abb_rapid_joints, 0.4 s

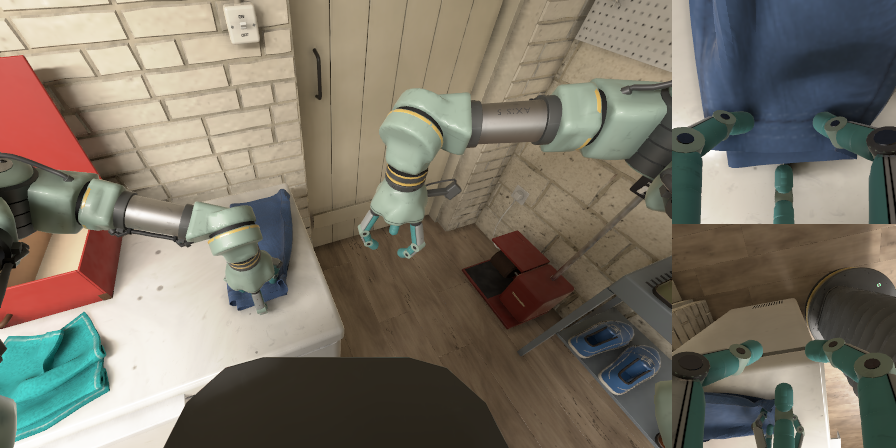R joints 100 29 -101 112 -114 97 72, 447 -104 171, 0 0 -100, -94 35 0, 44, tips 0 -30 146, 26 15 147, -26 15 147. L joints 88 37 -117 119 -135 81 24, 424 173 18, 9 3 -99, 76 -65 5, 59, tips 0 37 147, 33 -19 147, -32 -19 146. Torso joints 420. Base. Head 0 48. Camera 105 0 603, 67 0 -75, 0 -100 0
T_ROB_R: MoveAbsJ [100.5,29.5,-101.3,111.6,-113.6,97.2,71.5], vmax, fine, tool0;
T_ROB_R: g_MoveTo 44.2;
T_ROB_R: Set_thumb [0.0,-30.0,146.4];
T_ROB_R: Set_index [25.8,15.1,146.6];
T_ROB_R: Set_middle [-26.5,15.2,146.9];
T_ROB_L: MoveAbsJ [88.3,36.8,-116.5,118.6,-134.6,80.9,24.2], vmax, fine, tool0;
T_ROB_L: g_MoveTo 59.2;
T_ROB_L: Set_thumb [0.0,37.4,146.7];
T_ROB_L: Set_index [32.9,-19.3,146.9];
T_ROB_L: Set_middle [-32.2,-18.8,146.2];
Set_torso [419.7];
Set_base [0.0,0.0,0.0];
Set_head [0.0,48.0];

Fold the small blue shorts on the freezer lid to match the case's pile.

T_ROB_R: MoveAbsJ [100.5,29.5,-101.2,111.7,-113.6,97.2,71.5], vmax, fine, tool0;
T_ROB_R: Set_thumb [0.0,-30.1,146.3];
T_ROB_R: Set_index [25.6,15.1,146.7];
T_ROB_R: Set_middle [-26.4,15.3,146.9];
T_ROB_L: MoveAbsJ [88.0,36.7,-116.7,118.5,-135.2,80.8,24.5], vmax, fine, tool0;
T_ROB_L: g_MoveTo 24.5;
T_ROB_L: Set_thumb [0.0,23.9,143.8];
T_ROB_L: Set_index [16.1,-9.8,142.5];
T_ROB_L: Set_middle [-17.1,-9.4,142.3];
